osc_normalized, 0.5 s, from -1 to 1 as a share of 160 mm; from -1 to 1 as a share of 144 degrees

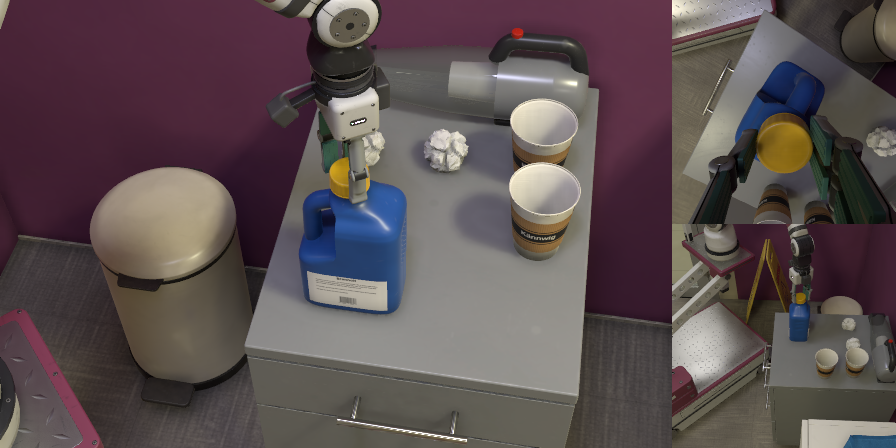R 358 -517 221, 0 0 -100, 97 -24 0, 46. Camera -355 -77 1125, 56 -33 -76, -55 -83 -5

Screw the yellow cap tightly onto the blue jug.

[0.002, 0.002, -0.011, -0.001, 0.001, -0.418, 0.40]
